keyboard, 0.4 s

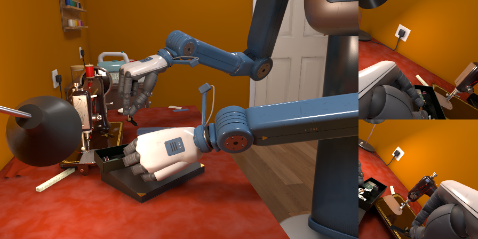R -165 260 995, -33 94 -10, -81 -33 -49, 0, tips 21 58 176, 23 76 179, 9 64 89, -14 61 79, -31 59 72. L -122 321 791, -54 44 72, 80 -1 61, 0, tips 21 -50 176, 22 -82 178, 9 -62 105, -14 -57 94, -30 -55 85. Camera 402, -1 28 96, 100 2 0

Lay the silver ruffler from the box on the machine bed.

R> a15 f10 w15 k2 e15 j3 L> z2 thumb 0 -1 1
